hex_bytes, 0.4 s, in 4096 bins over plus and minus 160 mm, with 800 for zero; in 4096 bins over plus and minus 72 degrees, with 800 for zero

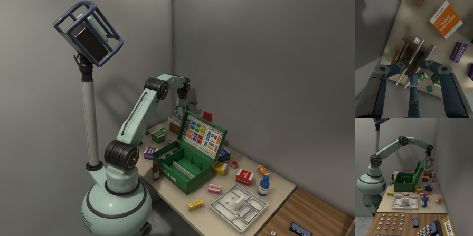R 25 821 1393, -1 100 -1, -75 -1 -66, 25, tips 0 -20 147, 18 10 146, -18 10 147. Base. Camera 962, -1 51 86, 100 1 0

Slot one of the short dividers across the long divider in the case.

7F87F281D8017FD7F2D37800800800800800800800800800800800800
